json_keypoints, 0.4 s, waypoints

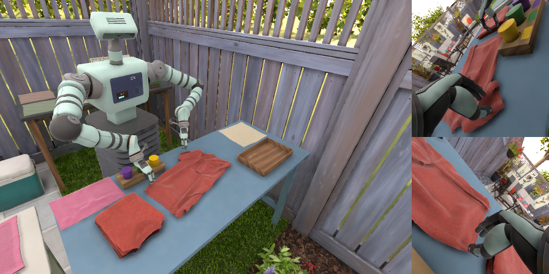R 400 -169 61, 1 0 -100, 100 -9 1, 26, tips 13 20 104, 18 58 105, 3 59 105. L 334 154 63, 0 0 -100, -78 62 0, 21, tips 13 -22 105, 18 -56 106, 4 -56 105. Base. Camera 1033 -602 775, -49 69 -53, 80 60 4
{"right": {"points": [399.3, -168.8, 180.9, 377.1, -166.8, 60.8, 422.9, -170.8, 61.1], "thumb": [12.5, 19.9, 104.4], "index": [17.8, 58.5, 105.4], "middle": [3.4, 58.6, 105.3]}, "left": {"points": [334.1, 154.7, 183.3, 317.8, 167.3, 63.2, 350.3, 141.6, 63.3], "thumb": [12.8, -22.1, 104.5], "index": [17.9, -55.8, 105.5], "middle": [3.7, -56.5, 105.1]}, "base": [0.0, 0.0, 0.000]}

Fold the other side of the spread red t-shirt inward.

{"right": {"points": [394.1, -172.3, 143.8, 371.4, -171.8, 23.8, 417.4, -172.8, 23.9], "thumb": [12.7, 19.3, 104.4], "index": [17.7, 58.6, 105.4], "middle": [3.4, 58.7, 105.3]}, "left": {"points": [330.7, 154.2, 144.0, 314.3, 166.6, 24.0, 346.8, 141.1, 24.0], "thumb": [12.9, -22.1, 104.5], "index": [18.0, -55.7, 105.7], "middle": [3.7, -56.5, 105.0]}, "base": [0.0, -0.1, 0.000]}
